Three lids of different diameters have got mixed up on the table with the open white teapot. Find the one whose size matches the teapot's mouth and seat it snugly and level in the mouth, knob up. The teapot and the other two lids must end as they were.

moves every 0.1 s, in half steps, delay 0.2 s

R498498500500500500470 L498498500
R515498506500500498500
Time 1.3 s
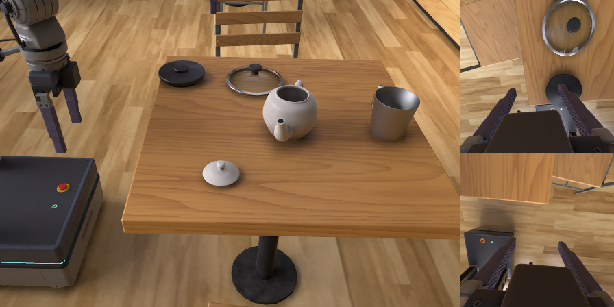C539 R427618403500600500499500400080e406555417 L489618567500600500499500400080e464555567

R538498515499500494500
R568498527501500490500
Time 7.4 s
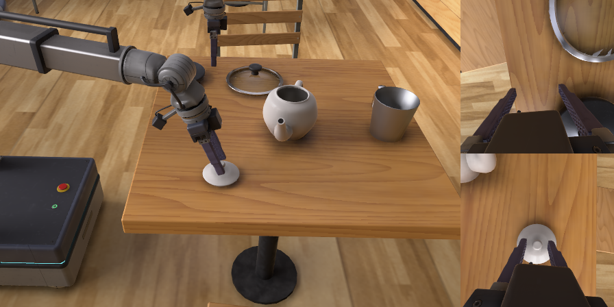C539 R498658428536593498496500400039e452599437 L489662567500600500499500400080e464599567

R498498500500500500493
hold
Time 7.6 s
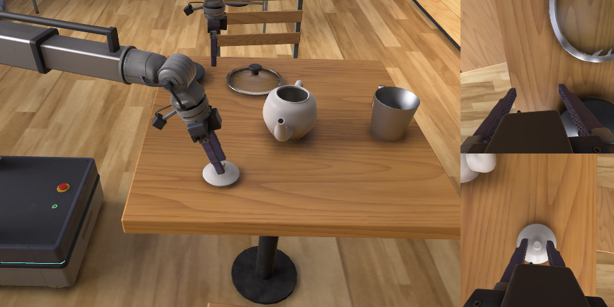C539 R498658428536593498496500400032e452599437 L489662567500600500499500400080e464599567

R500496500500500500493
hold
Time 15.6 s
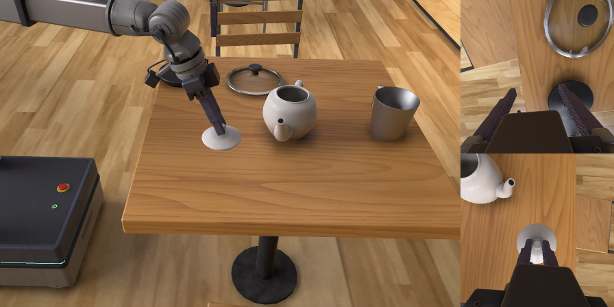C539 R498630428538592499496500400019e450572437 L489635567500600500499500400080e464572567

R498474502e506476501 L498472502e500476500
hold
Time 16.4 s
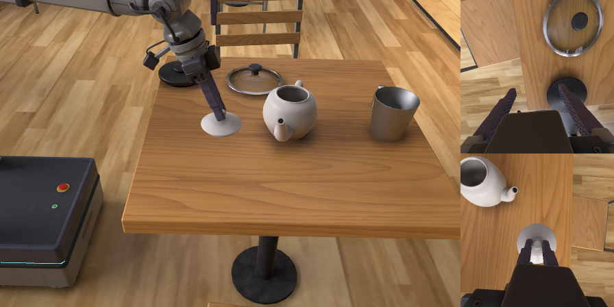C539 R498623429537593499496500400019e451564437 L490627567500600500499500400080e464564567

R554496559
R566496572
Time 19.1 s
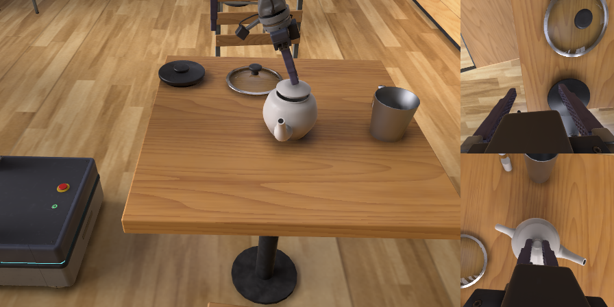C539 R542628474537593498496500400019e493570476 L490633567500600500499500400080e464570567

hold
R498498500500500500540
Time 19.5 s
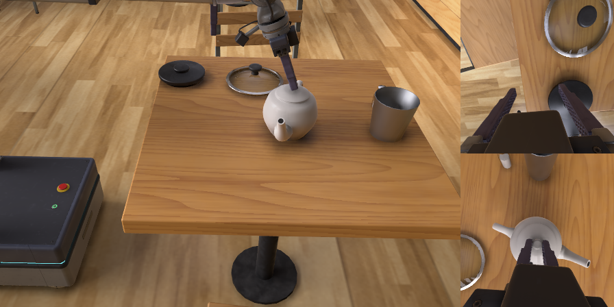C539 R542631474537593498496500400019e493572476 L490635567500600500499500400080e464572567

R498498500500500500540 L498498498
R498498500500500500540
R498496500500500500540
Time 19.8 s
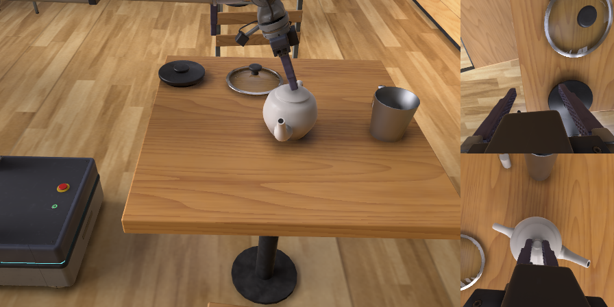C539 R542631474537593498496500400022e493572476 L490635567500600500499500400080e464572567

R498496500500500500540
hold
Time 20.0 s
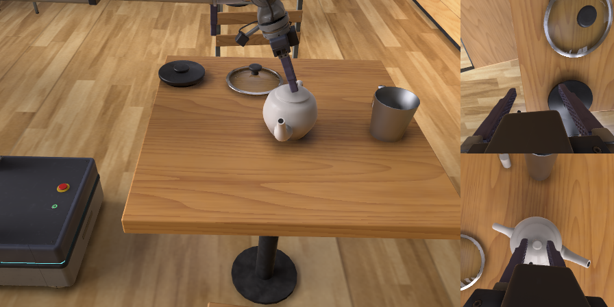C539 R542631474537593498496500400040e493573476 L490635567500600500499500400080e464573567

hold
hold
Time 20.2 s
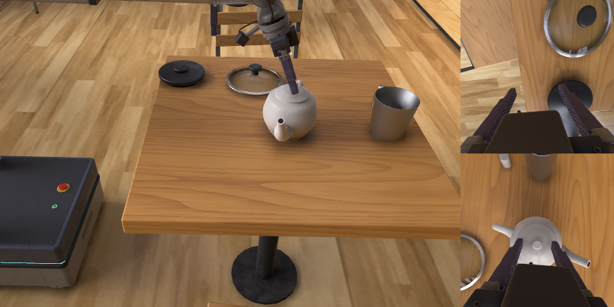C539 R542631474537593498496500400058e493573476 L489635567500600500499500400080e464573567

hold
hold
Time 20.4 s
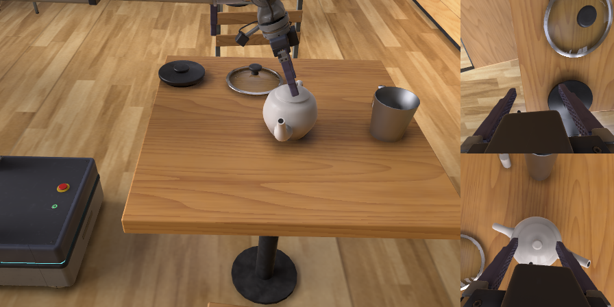C539 R542631474537593498496500400076e493573476 L489635567500600500499500400080e464573567

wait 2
R498494500 L498494500
R498484500e500488500 L498484500e500488500
R498468500e500472500 L498468500e500472500
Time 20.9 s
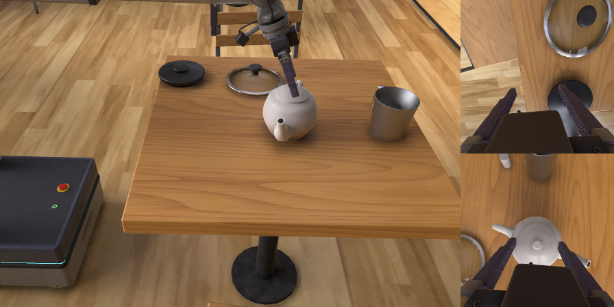C539 R542631474537593498496500400080e493573476 L489635567500600500499500400080e464573567

R498452500e498460498 L498452500e500460500
R498440500e494454499 L498442500e500454500
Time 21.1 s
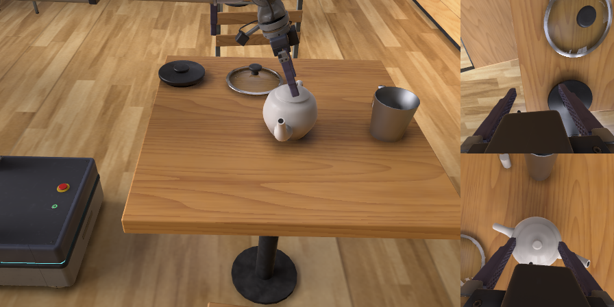C539 R542630474537593498496500400080e493572476 L490635567500600500499500400080e464572567

R498438498e492454499 L498438500e500454500
R498438498e494454499 L498436500e500454500
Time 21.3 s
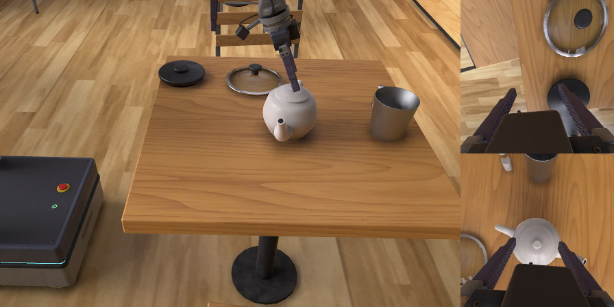C539 R542626474537593498496500400080e493567476 L490630567500600500499500400080e464567567

R498440500e496454501 L498438500e500454500
R498446500e502454500 L498444500e500454500
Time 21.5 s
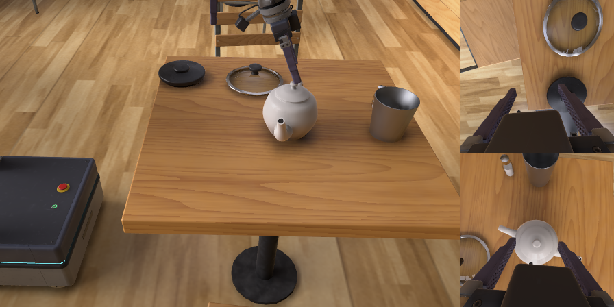C539 R542620474538592498496500400080e492562476 L490625567500600500499500400080e464562567

R498462500e508462501 L498458500e500462500
R498480500
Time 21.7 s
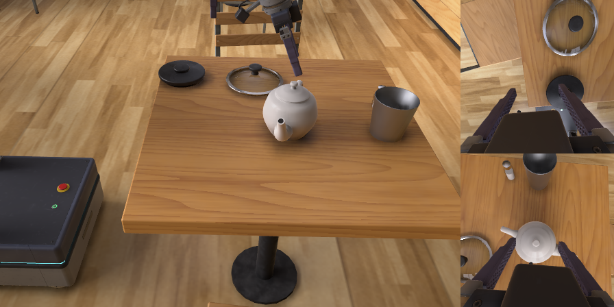C539 R542615473539592498496500400080e492557476 L490620567500600500499500400080e464557567

hold
hold
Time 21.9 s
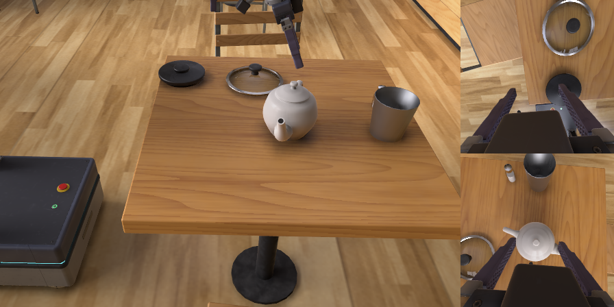C539 R542611473537593498496500400080e493553476 L489616567500600500499500400080e464553567

hold
hold
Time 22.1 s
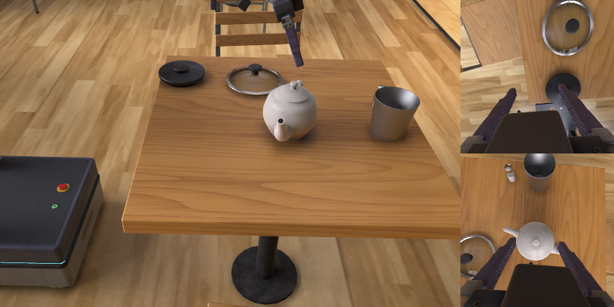C539 R542611473537593498496500400080e493552476 L490615567500600500499500400080e464552567

hold
hold
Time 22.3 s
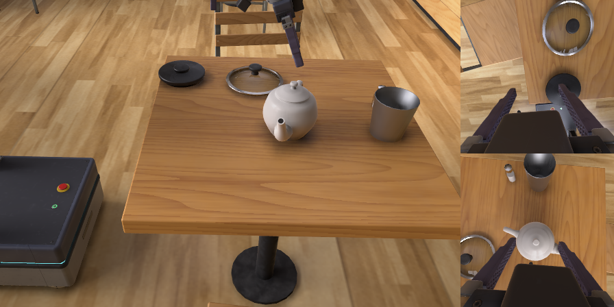C539 R542611473537593498496500400080e493553476 L490615567500600500499500400080e464553567

hold
hold
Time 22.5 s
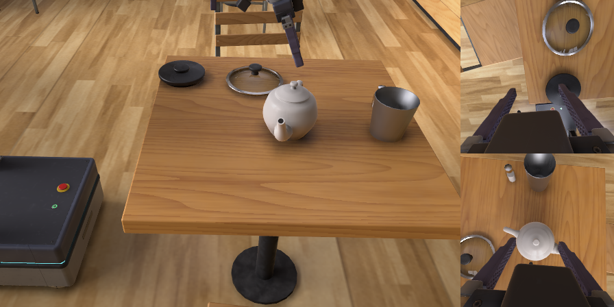C539 R542611473537593498496500400080e493553476 L490615567500600500499500400080e464553567

hold
hold
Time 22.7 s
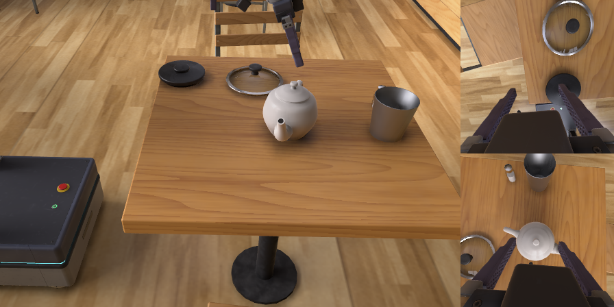C539 R542611473537593498496500400080e493553476 L490615567500600500499500400080e464553567

hold
hold
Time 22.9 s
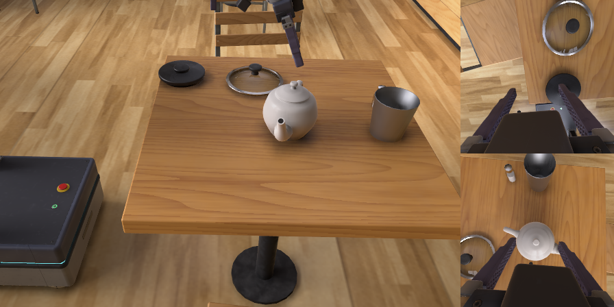C539 R542611473537593498496500400080e493553476 L490615567500600500499500400080e464553567

done
